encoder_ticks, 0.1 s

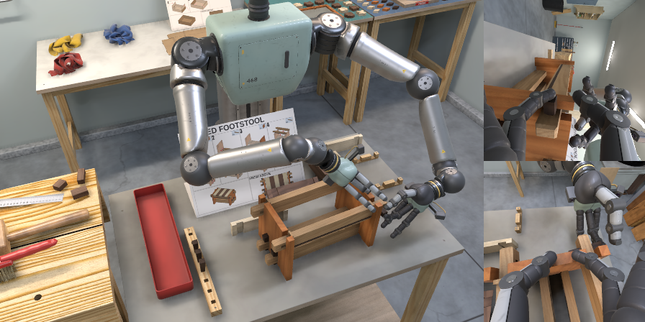R joints 54 16 -62 102 -61 -24 150, 490 173 1055, 16 72 -68, 99 -10 13, 20, tips 0 -20 145, 23 102 129, 0 18 146, -23 101 130. L joints 69 45 -130 56 66 61 -73, 583 207 1020, 8 -99 -10, 1 -10 99, 23, tips 0 21 145, 23 -102 129, 0 -20 147, -23 -102 129. Torso joints 844. Base. Camera 1290 -478 1995, -72 24 -65, 34 94 -3
2663,2233,1346,3212,1357,1772,3758,20,0,-20,145,23,102,129,0,18,146,-23,101,130,2835,2555,573,2686,2802,2737,1213,23,0,21,145,23,-102,129,0,-20,147,-23,-102,129,844,0,0,2048

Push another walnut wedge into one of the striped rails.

2661,2232,1339,3207,1360,1763,3750,21,0,-20,145,23,102,130,0,18,146,-23,103,128,2820,2549,599,2667,2799,2754,1223,22,0,21,144,23,-102,129,0,-20,146,-23,-103,130,843,0,0,2048
